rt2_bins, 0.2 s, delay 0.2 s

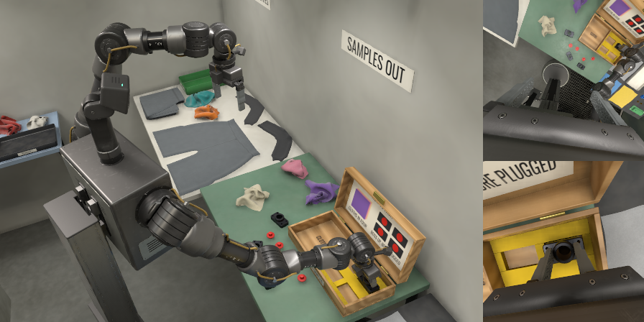R 630 -511 49, 25 -8 -96, -32 -95 0, 39. L 457 -38 680, 0 0 -100, 0 -100 0, 110. Base. Camera -250 -1035 1376, 47 64 -61, 76 -64 -9

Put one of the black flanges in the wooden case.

0 128 128 125 128 128 128 196 128 128 128 128 128 128 0 128 128 128
